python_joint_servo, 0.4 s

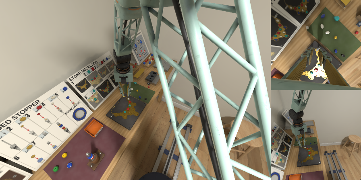R joints -54 41 108 1 30 20, 467 600 73, 0 1 -100, 55 -83 -1, 26. Torso joints 143. Camera 47 251 730, 56 34 -75, 52 -85 0
arm.servo_j([-0.939, 0.715, 1.888, 0.009, 0.531, 0.345])
arm.gripper.move(0.026)
torso.move(0.143)

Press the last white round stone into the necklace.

arm.servo_j([-0.959, 0.815, 1.632, 0.008, 0.682, -0.012])
